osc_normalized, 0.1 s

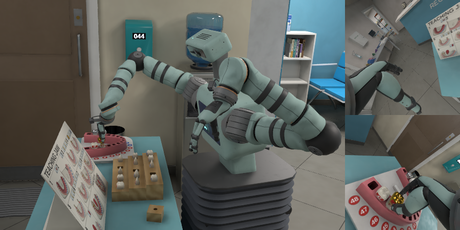R 505 -305 92, 0 0 -100, 12 -99 0, 16, tips 14 19 104, 14 56 106, 6 38 52. L 318 448 360, 0 -1 -100, -86 -50 0, 81, tips 13 10 103, 18 -89 104, 3 -90 105. Base. Camera 669 1290 736, -28 -91 -32, -96 28 3

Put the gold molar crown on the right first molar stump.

[0.000, 0.001, -0.009, 0.000, 0.000, 0.000, 0.99, 0.000, 0.000, 0.000, 0.000, 0.000, 0.000, 0.000, 0.000, 0.000, 0.000, 0.000, 0.000, 0.000, 0.000, 0.000, -1.00, 0.000, 0.000, 0.000, 0.000, 0.000, 0.000, 0.000, 0.000, 0.000, 0.000, 0.000, 0.000]
